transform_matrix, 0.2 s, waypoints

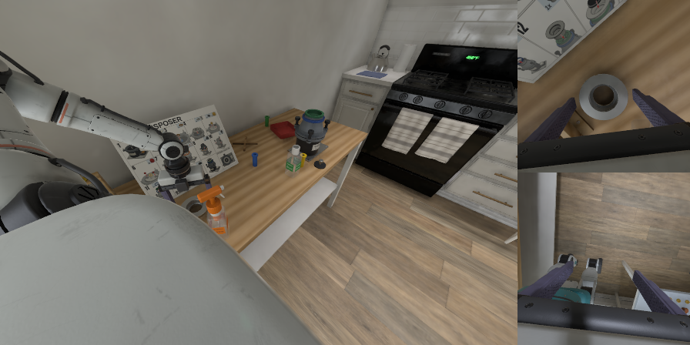R 312 -203 355, 0 0 -100, 0 -100 0, 128. L 242 511 45, 0 0 -100, 86 -52 0, 122. Base. Head 45 42. Camera 129 59 565, 53 52 -67, 71 -71 0
right matrix: 1.000 0.000 0.000 0.312 0.000 -1.000 0.000 -0.203 0.000 0.000 -1.000 0.355; gripper: 0.128
left matrix: 0.516 0.856 0.003 0.242 0.856 -0.516 -0.001 0.511 0.001 0.003 -1.000 0.045; gripper: 0.122
base: 0.000 0.000 0.000
head: 0.783 0.732

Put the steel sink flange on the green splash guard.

right matrix: 1.000 0.000 0.000 0.311 0.000 -1.000 0.001 -0.204 0.000 -0.001 -1.000 0.355
left matrix: 0.516 0.857 0.005 0.242 0.857 -0.516 0.001 0.511 0.003 0.004 -1.000 0.038
head: 0.772 0.734
